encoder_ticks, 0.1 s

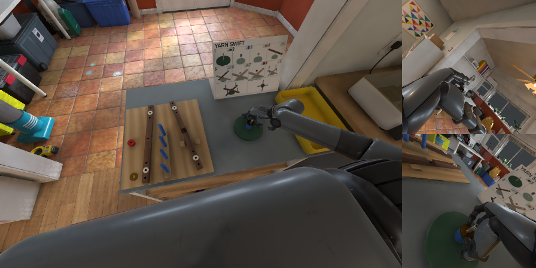R joints -12 70 -22 111 60 -30 -3, 456 -368 56, 1 1 -100, 88 47 1, 19, tips 17 22 108, 26 69 109, 6 45 65, -13 42 58. L joints -14 61 69 133 -138 64 -71, 437 460 693, 99 -13 1, -13 -96 -24, 96, tips 17 13 122, 29 -106 123, 6 -107 125, -18 -107 121. Torso joints 761. Base. Head -13 62. Camera 113 -15 697, 46 -11 -88, -23 -97 0
1914,2848,1794,3314,2733,1704,2009,19,17,22,108,26,69,109,6,45,65,-13,42,58,1886,2741,2831,3565,478,2777,1242,96,17,13,122,29,-106,123,6,-107,125,-18,-107,121,761,0,0,2048,1895,2749

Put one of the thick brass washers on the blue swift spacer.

1917,2843,1790,3308,2730,1706,2006,4,17,24,106,26,65,107,6,45,65,-13,42,59,1886,2741,2831,3565,478,2777,1243,96,17,13,122,29,-106,124,6,-107,125,-18,-107,121,761,0,0,2048,1896,2748
